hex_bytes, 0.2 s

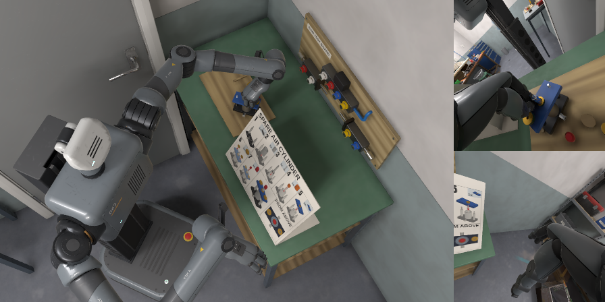R 3 1449 291, 0 100 0, 91 0 -41, 96, tips 17 -13 122, 29 106 124, 6 107 125, -18 107 121. L 34 1639 944, 0 100 0, 76 0 65, 0, tips 17 -47 121, 24 -54 125, 6 -48 121, -13 -40 63. Camera 1745, -3 91 40, 100 4 0

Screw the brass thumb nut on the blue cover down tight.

8008008008008008000008008008008008008008008008008008008007F78007D5800800800FFF7F183882F8077E481C8007E881C7FF8007E9
